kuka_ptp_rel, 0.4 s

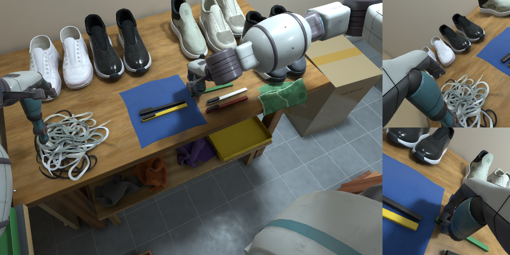R joints 105 41 -95 119 32 -87 99, 692 -92 785, 5 -1 -100, 96 -27 5, 6, tips 21 44 153, 29 71 154, 6 71 154. L joints 72 61 -26 109 70 -77 6, 730 370 963, 0 1 -100, -90 43 1, 119, tips 22 14 152, 30 -130 154, 6 -130 154. Torso joints 381. Base. Camera 196 320 1495, 44 -35 -83, -60 -80 1

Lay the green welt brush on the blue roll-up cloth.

R: PTP_REL {A1 1.65, A2 0.17, A3 -0.06, A4 0.73, A5 1.49, A6 -0.53, A7 0.01}
R: GRIP(0.0)
L: PTP_REL {A1 0.20, A2 -0.01, A3 0.04, A4 0.04, A5 0.05, A6 -0.16, A7 0.05}
SET_torso({t1 -1.5})
